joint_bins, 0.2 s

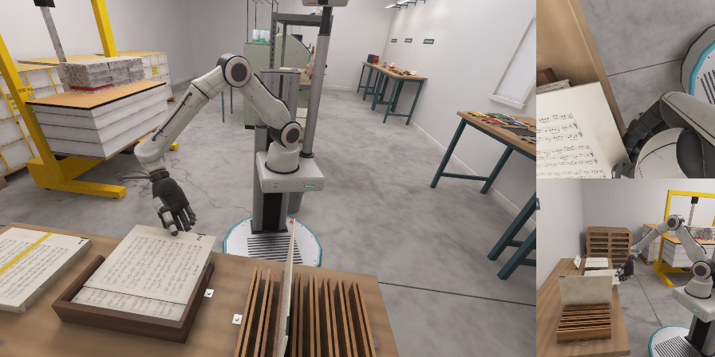R joints 68 37 98 -110 -76 -97, 480 -429 53, 89 41 -18, -22 5 -97, 0, tips 22 58 176, 33 75 178, 6 79 178, -17 69 171, -40 75 155. Torso joints 453. Camera 1087 -243 616, -85 15 -51, 14 99 5

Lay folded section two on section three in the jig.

128 129 128 128 129 126 0 128 128 128 128 128 128 128 127 128 128 128 128 128 128 128 128
